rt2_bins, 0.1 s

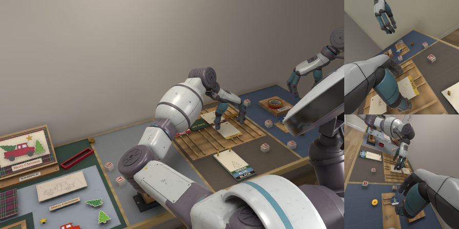R 729 -443 162, 0 0 -100, 51 86 0, 39, tips 22 28 153, 33 88 154, 9 88 154. L 796 -131 66, -2 1 -100, -7 100 1, 91, tips 21 -3 153, 34 -114 155, 9 -113 155. Base. Camera -238 490 819, 81 -29 -51, -37 -93 -5

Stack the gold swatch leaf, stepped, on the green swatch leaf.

0 128 128 128 128 128 128 170 128 128 128 128 128 128 128 128 128 130 127 123 128 128 128 62 128 128 128 128 128 128 128 128 128 128 128 128
